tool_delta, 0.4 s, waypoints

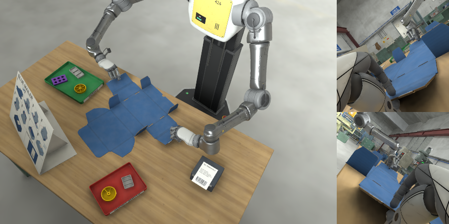R -258 1232 1128, 36 84 -41, 55 -55 -63, 0, tips 18 40 121, 19 62 122, 7 48 68, -11 47 60. L 77 1232 745, -48 84 26, 74 54 -40, 0, tips 18 -39 122, 19 -62 123, 7 -48 68, -11 -47 60. Base. Camera 2052, 3 81 59, 100 -4 0

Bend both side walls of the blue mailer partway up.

R500545476506500500500t500508498i501492498m500500500r500500500 L508456476495502503501t500492497i501508497m500501500r500500500 B500500500
